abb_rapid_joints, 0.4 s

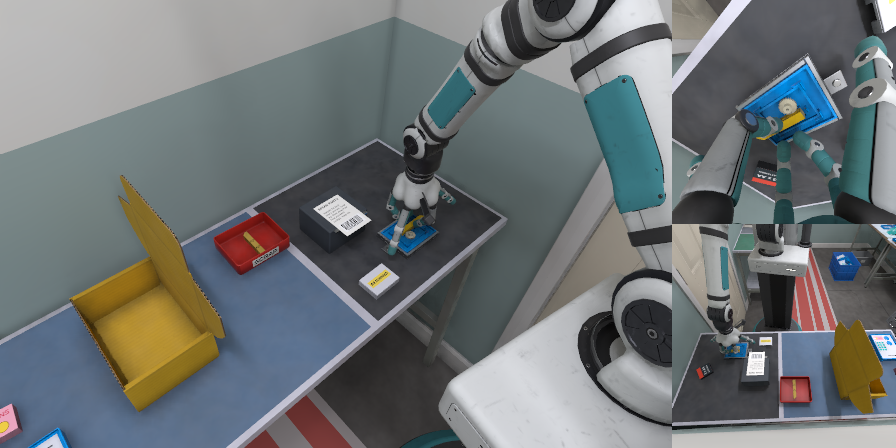R joints 10 45 107 -13 24 -9, 576 -111 848, 7 -11 -99, 98 19 5, 21, tips 0 -16 145, 105 -34 136, 12 16 146, -12 16 145, -107 -34 135. Torso joints 745. Base. Camera 50 453 1582, 58 -39 -71, -52 -85 3
MoveAbsJ [9.6,44.8,106.6,-13.3,24.1,-8.7], vmax, fine, tool0;
g_MoveTo 21.1;
Set_thumb [0.0,-16.0,144.9];
Set_index [105.1,-33.9,135.6];
Set_middle [11.8,15.7,145.7];
Set_ring [-11.9,16.1,145.4];
Set_little [-106.7,-34.5,134.7];
Set_torso [744.9];
Set_base [0.0,0.0,0.0];

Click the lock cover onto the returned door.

MoveAbsJ [5.7,35.2,117.5,-6.9,24.8,-10.5], vmax, fine, tool0;
g_MoveTo 12.6;
Set_thumb [0.0,-10.6,141.7];
Set_index [105.9,-34.2,134.6];
Set_middle [7.3,10.6,142.6];
Set_ring [-8.0,12.1,143.0];
Set_little [-108.5,-35.1,133.5];
Set_base [-0.1,-0.1,0.0];
